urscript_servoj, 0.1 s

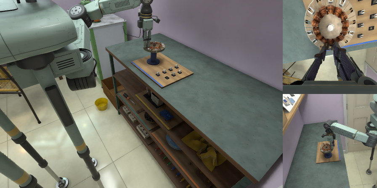R joints -69 115 73 98 63 102 -20, 676 110 155, 0 0 -100, -28 -96 0, 22. Torso joints 584. Base. Camera 103 -601 545, 45 59 -67, 80 -60 0
servoj([-1.2019, 2.0047, 1.2789, 1.7124, 1.0920, 1.7717, -0.3454])
rq_move(209)
set_torso([0.584])
set_base([0.000, 0.000, 0.0000])

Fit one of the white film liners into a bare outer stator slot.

servoj([-1.1979, 2.0120, 1.2734, 1.7036, 1.0846, 1.7795, -0.3449])
rq_move(197)
set_base([0.000, 0.000, -0.0001])
